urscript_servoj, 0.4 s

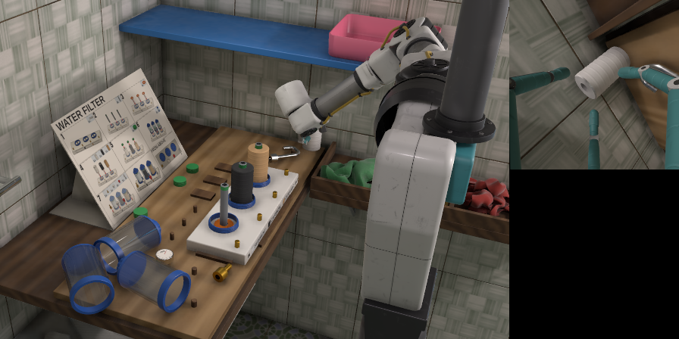R joints 79 83 -124 82 31 -63 9, 385 -897 903, 1 -81 -59, 87 30 -39, 78, tips 0 -45 199, 39 23 199, -39 22 199. Torso joints 430. Base. Camera -23 755 1702, 29 -82 -50, -93 -36 5
servoj([1.3742, 1.4526, -2.1611, 1.4360, 0.5389, -1.1039, 0.1547])
rq_move(142)
set_thumb([0.000, -0.045, 0.199])
set_index([0.039, 0.023, 0.199])
set_middle([-0.039, 0.022, 0.199])
set_torso([0.430])
set_base([0.000, 0.000, 0.0000])

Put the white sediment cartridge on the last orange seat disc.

servoj([1.3404, 1.4032, -2.1614, 1.3051, 0.5652, -1.0327, 0.1327])
